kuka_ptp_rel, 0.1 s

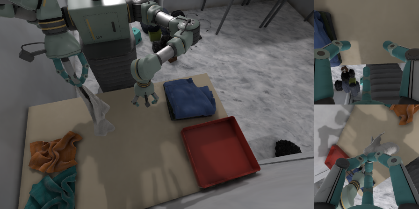R joints 138 22 -104 83 -104 104 21, 548 -99 469, 46 0 -89, -88 -9 -46, 3, tips 0 -6 146, 11 4 144, -6 9 145. L joints 106 28 -99 93 -110 106 -33, 519 121 198, 0 0 -100, 44 -90 0, 75, tips 0 46 147, 39 -22 146, -39 -23 147. Torso joints 309. Base. Camera 886 49 897, -41 16 -90, 27 96 5

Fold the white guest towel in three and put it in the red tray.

R: GRIP(23.9)
L: GRIP(75.2)
